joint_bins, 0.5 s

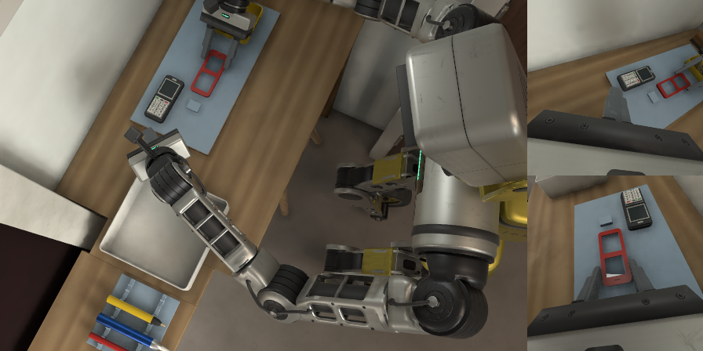R joints 31 37 -15 73 -96 83 -72, 520 -262 28, 21 70 -68, 96 -28 0, 48. L joints 50 6 -39 71 -133 62 -17, 615 -38 93, 46 -59 -67, -78 -62 0, 0. Torso joints 406. Base. Camera 319 264 1168, 4 -23 -97, -99 -16 -1

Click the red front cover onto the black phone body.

154 118 117 121 121 131 145 88 128 128 128 128 128 128 128 0 128 128 128 128
